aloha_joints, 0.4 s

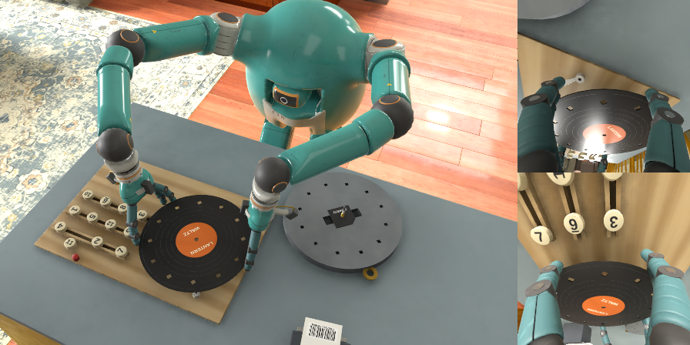R joints 130 62 -106 67 -56 74 33, 644 -230 66, 4 20 -98, -99 14 -1, 120, tips 0 -70 147, 12 62 151, -12 73 147. L joints 129 40 -94 63 -65 74 62, 631 17 65, 5 -19 -98, 97 24 0, 122, tips 0 71 147, 12 -64 150, -12 -73 147. Torso joints 371. Base. Camera 1198 208 986, -63 -19 -75, -29 96 0
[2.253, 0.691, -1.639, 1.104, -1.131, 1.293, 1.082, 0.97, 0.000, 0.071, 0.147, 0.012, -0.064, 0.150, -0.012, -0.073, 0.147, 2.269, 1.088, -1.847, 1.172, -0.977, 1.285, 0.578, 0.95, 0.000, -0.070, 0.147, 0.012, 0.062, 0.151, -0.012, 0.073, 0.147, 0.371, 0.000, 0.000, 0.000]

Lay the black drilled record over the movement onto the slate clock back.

[2.279, 0.888, -1.645, 1.340, -1.122, 1.285, 1.058, 0.87, 0.000, 0.067, 0.148, 0.012, -0.067, 0.149, -0.012, -0.067, 0.149, 2.383, 1.098, -1.892, 1.408, -0.985, 1.212, 0.827, 0.84, 0.000, -0.065, 0.149, 0.012, 0.066, 0.149, -0.012, 0.066, 0.148, 0.372, 0.000, 0.000, 0.000]
